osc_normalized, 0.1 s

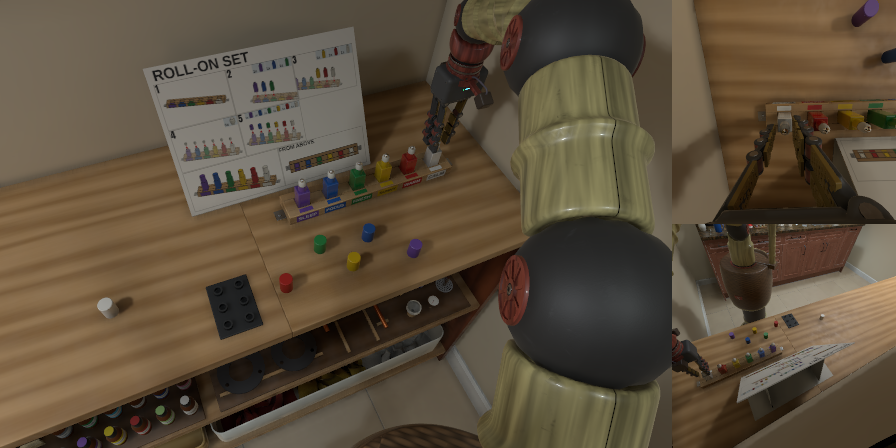R 781 158 104, 0 0 -100, -69 72 0, 27. Base. Camera 11 172 796, 55 14 -82, 33 -94 6

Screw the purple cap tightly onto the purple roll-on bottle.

[-0.001, 0.000, 0.043, -0.001, 0.001, 0.028, 0.42, 0.000, 0.000, 0.000]
